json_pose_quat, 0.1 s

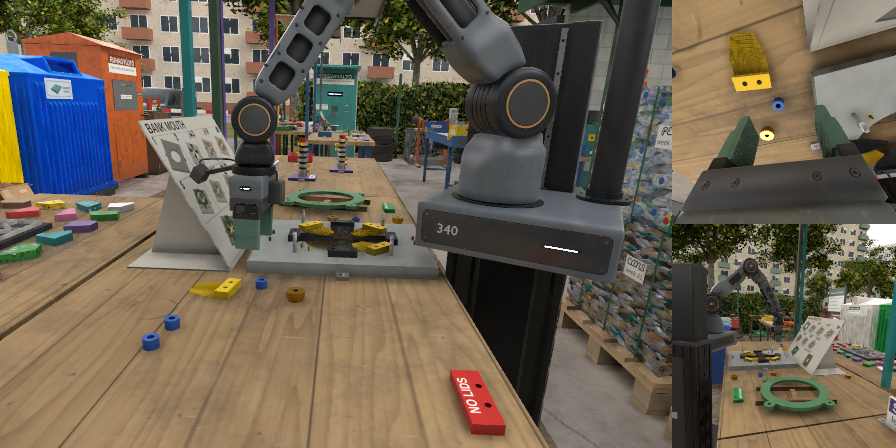R 348 -323 89, 0 -1 -100, -90 -43 0, 70. Base. Camera 884 152 302, -83 -49 -26, -52 85 3
{"arm": {"position": [0.348, -0.323, 0.089], "rotation": [0.004, 0.846, -0.533, 0.004], "gripper": 0.070}, "base": [0.000, 0.000, 0.000]}

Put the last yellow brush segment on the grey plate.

{"arm": {"position": [0.392, -0.331, 0.074], "rotation": [0.003, 0.829, -0.559, 0.007]}}
